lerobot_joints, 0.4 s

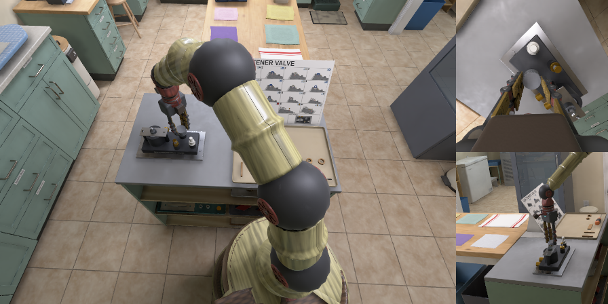R joints -16 25 28 77 0 50 166, 655 179 106, 0 0 -100, -50 87 0, 42. Torso joints 266. Camera 44 173 861, 49 -17 -86, -32 -95 0
{"j1.pos": -15.9, "j2.pos": 25.3, "j3.pos": 27.8, "j4.pos": 76.7, "j5.pos": 0.1, "j6.pos": 49.9, "j7.pos": 165.9, "grip.pos": 32, "t1.pos": 265.5}

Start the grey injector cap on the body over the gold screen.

{"j1.pos": -15.8, "j2.pos": 25.3, "j3.pos": 27.8, "j4.pos": 76.7, "j5.pos": 0.1, "j6.pos": 49.9, "j7.pos": 165.8, "grip.pos": 44, "t1.pos": 265.5}
